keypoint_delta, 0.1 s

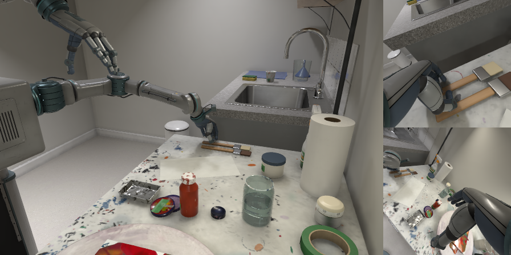R -241 88 622, 0 100 0, 100 0 -9, 93, tips 15 -10 122, 21 103 119, 4 105 123, -13 105 119, -28 101 98. L 96 462 996, 28 92 -28, -37 -16 -92, 11, tips 18 -27 104, 17 -69 106, 6 -37 86, -9 -32 78, -19 -33 70. Camera 476, -1 37 93, 100 2 0

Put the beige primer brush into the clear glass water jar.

R500500500 L500505500498499496502500504t500500500i500500500m500500500r500501499l500500500
